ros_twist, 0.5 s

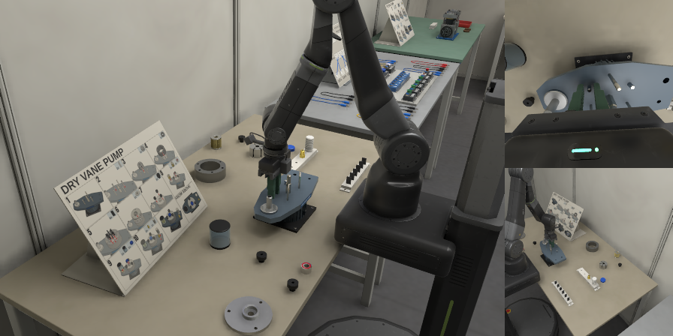R 372 89 93, 0 0 -100, 0 -100 0, 18. Base. Camera -133 1116 799, 43 -76 -48, -87 -50 1

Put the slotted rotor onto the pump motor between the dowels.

twist: {linear: {x: 0.037, y: -0.054, z: 0.053}, angular: {x: 0.00, y: 0.00, z: -0.05}}
gripper: {position: 0.058}
cmd_vel: {linear: {x: 0.000, y: 0.000}, angular: {z: 0.000}}
